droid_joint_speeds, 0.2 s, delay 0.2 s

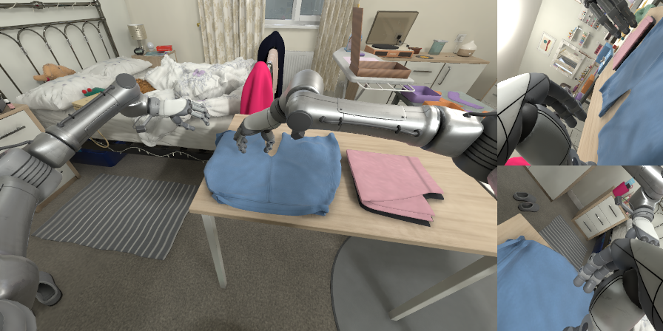R joints 86 40 -70 107 82 -51 -8, 634 78 902, 29 3 -96, -1 100 2, 54, tips 13 16 134, 25 85 136, 6 86 135, -12 86 132. L joints 54 61 -32 74 129 -58 -81, 770 314 891, 46 -41 -78, -8 86 -50, 54, tips 13 -16 134, 25 -86 135, 6 -86 135, -11 -86 131. Torso joints 549. Base. Camera 140 16 1257, 75 13 -65, 16 -99 0

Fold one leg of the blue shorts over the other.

[-0.02, 0.00, 0.06, -0.02, 0.33, -0.13, 0.15, 0.48, 0.000, 0.000, 0.000, 0.000, 0.000, 0.000, 0.000, 0.000, 0.000, 0.000, 0.000, 0.000, 0.00, 0.00, 0.00, 0.00, 0.00, 0.00, 0.00, 0.48, 0.000, 0.000, 0.000, 0.000, 0.000, 0.000, 0.000, 0.000, 0.000, 0.000, 0.000, 0.000, 0.000, 0.000, 0.000, 0.00]
